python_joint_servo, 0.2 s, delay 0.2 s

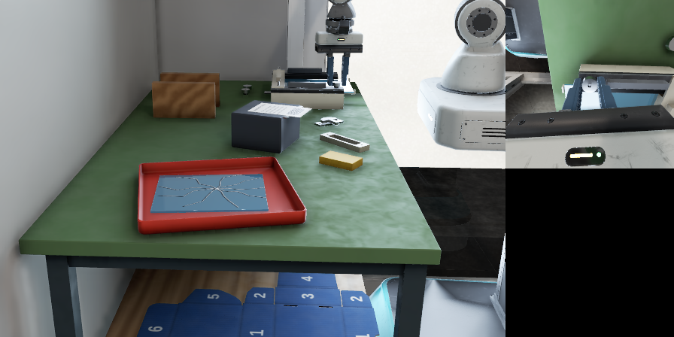R joints 10 14 141 1 25 68, 379 -57 71, 0 1 -100, 98 17 0, 24. Torso joints 484. Base. Camera 435 1506 402, 9 -93 -34, -99 -10 0
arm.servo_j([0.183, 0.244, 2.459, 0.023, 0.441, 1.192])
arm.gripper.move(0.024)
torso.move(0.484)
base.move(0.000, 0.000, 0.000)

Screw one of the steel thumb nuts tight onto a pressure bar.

arm.servo_j([0.176, 0.246, 2.457, -0.011, 0.441, 2.197])
arm.gripper.move(0.017)
